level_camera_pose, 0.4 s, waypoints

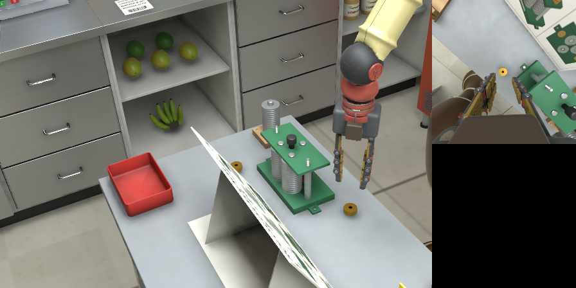R 226 853 986, -2 100 -1, -95 -1 31, 40. Base. Camera 968, -5 60 80, 100 9 0
R556713496498600499405499531040 B500500500

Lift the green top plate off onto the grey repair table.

R548695504499600500422500563040
